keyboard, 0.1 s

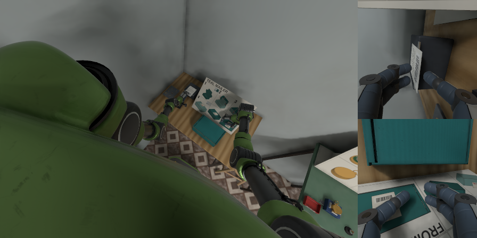R 364 877 377, -44 87 23, -70 -49 52, 23, tips 0 -21 145, 12 19 147, -12 19 147. L 68 895 653, 61 20 77, -12 98 -16, 19, tips 0 19 146, 12 -18 147, -12 -18 147. Base. Camera 974, 0 91 42, 100 0 0

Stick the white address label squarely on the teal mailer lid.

R> x1
